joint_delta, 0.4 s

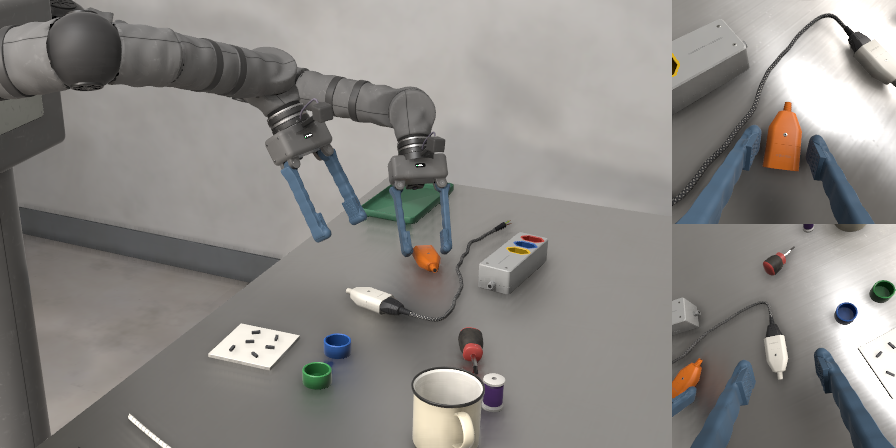R joints 103 1 -113 77 -133 90 -102, 663 26 139, 52 -20 -83, -40 -92 -3, 68. L joints 71 27 -67 40 -103 78 -83, 762 219 32, 26 -53 -81, -89 -45 0, 52. Camera 1081 -1262 689, -29 88 -38, 95 31 -1

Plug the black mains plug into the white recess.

L511655502756491539616500
